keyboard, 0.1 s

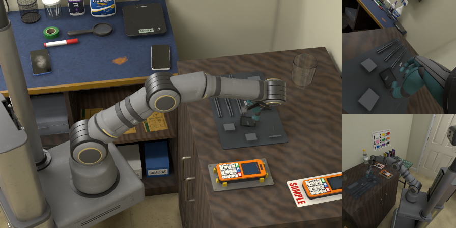R 237 1255 1262, -1 100 0, -18 0 98, 18, tips 14 18 90, 14 61 92, 5 37 62. Base. Camera 1305, -1 70 71, 100 1 0

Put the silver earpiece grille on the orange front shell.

> a1 f4 w22 x1
